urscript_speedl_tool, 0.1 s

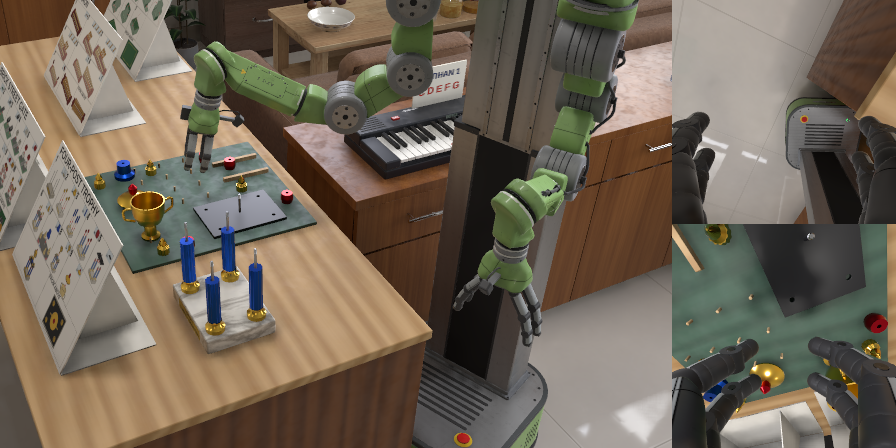R -290 1044 1720, -22 97 -3, 14 1 -99, 43, tips 18 -30 146, 18 29 147, -18 30 147, -18 -30 147. L 346 1048 1196, 0 100 0, -78 0 63, 126, tips 18 74 147, 18 -74 147, -18 -74 147, -18 74 147. Base. Camera 1956, 2 58 82, 100 -4 0

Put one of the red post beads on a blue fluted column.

speedl(in_tool([0.002, -0.232, 0.074, 0.10, -0.02, 0.42]), a=5) # right
rq_move(169) # right
set_thumb([0.000, 0.000, 0.000]) # right
set_index([0.000, 0.000, 0.000]) # right
set_middle([0.000, 0.000, 0.000]) # right
set_ring([0.000, 0.000, 0.000]) # right
speedl(in_tool([0.000, 0.000, 0.000, 0.00, 0.00, 0.00]), a=5) # left
rq_move(0) # left
set_thumb([0.000, 0.000, 0.000]) # left
set_index([0.000, 0.000, 0.000]) # left
set_middle([0.000, 0.000, 0.000]) # left
set_ring([0.000, 0.000, 0.000]) # left
set_base([0.000, 0.000, 0.00])
